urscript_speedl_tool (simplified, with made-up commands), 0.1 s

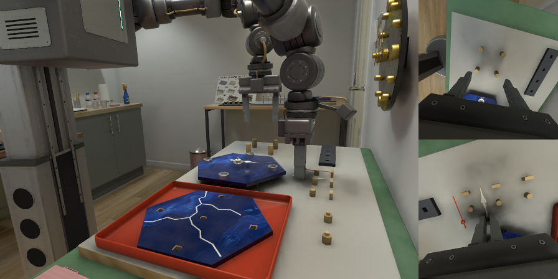R 186 202 533, 0 100 0, -43 0 -90, 9. L 143 116 745, 0 100 0, 90 0 -43, 70. Base. Camera 234, -1 22 97, 100 5 0

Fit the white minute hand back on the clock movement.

right: speedl(in_tool([-0.031, 0.002, -0.146, 0.00, 0.00, 0.00]), a=5)
right: rq_move(255)
left: speedl(in_tool([0.000, 0.000, 0.000, 0.00, 0.00, 0.00]), a=5)
left: rq_move(92)
set_base([0.000, 0.000, 0.00])
